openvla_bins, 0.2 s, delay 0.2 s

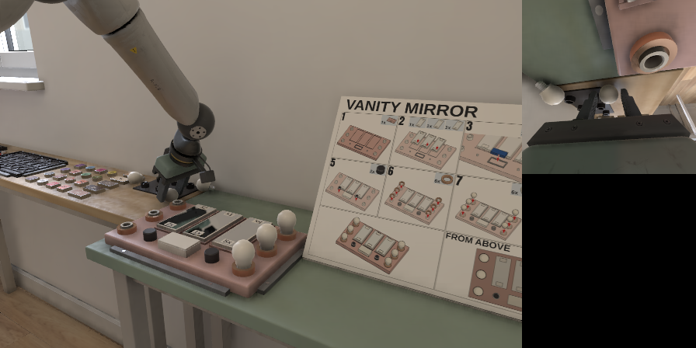R -218 45 923, -38 69 62, -64 29 -71, 43. Base. Camera 1061, -1 -95 -30

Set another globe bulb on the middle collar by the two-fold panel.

128 128 128 128 128 128 99 128 128 128
